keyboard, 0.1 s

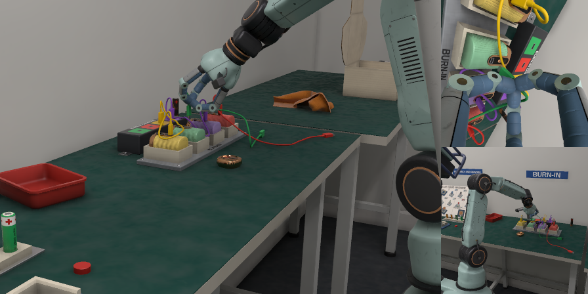R -63 266 1369, -62 75 22, -64 -65 40, 0, tips 0 -6 131, 8 3 133, -7 3 133. Base. Camera 381, 1 26 97, 100 -3 0

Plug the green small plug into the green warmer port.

> a1 f3 w1 z20
